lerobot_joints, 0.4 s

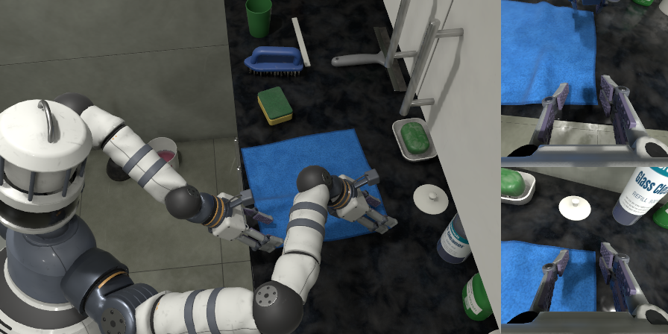R joints 154 54 44 93 70 71 72, 552 -454 938, 50 -48 -72, -59 -80 13, 54. L joints 157 -23 71 85 92 38 85, 363 -288 937, 49 -51 -70, -63 -77 12, 54. Torso joints 389. Camera -22 -597 1972, 40 36 -84, 64 -77 -3
{"right_j1.pos": 154.0, "right_j2.pos": 53.8, "right_j3.pos": 44.4, "right_j4.pos": 93.0, "right_j5.pos": 69.9, "right_j6.pos": 71.0, "right_j7.pos": 71.8, "right_grip.pos": 45, "left_j1.pos": 157.0, "left_j2.pos": -23.3, "left_j3.pos": 70.7, "left_j4.pos": 85.3, "left_j5.pos": 91.7, "left_j6.pos": 37.9, "left_j7.pos": 84.8, "left_grip.pos": 45, "t1.pos": 389.3}

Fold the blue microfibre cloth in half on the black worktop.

{"right_j1.pos": 154.0, "right_j2.pos": 53.8, "right_j3.pos": 44.4, "right_j4.pos": 93.0, "right_j5.pos": 69.9, "right_j6.pos": 71.0, "right_j7.pos": 71.8, "right_grip.pos": 44, "left_j1.pos": 141.9, "left_j2.pos": -19.9, "left_j3.pos": 81.9, "left_j4.pos": 85.5, "left_j5.pos": 77.2, "left_j6.pos": 53.3, "left_j7.pos": 83.0, "left_grip.pos": 45, "t1.pos": 389.4}
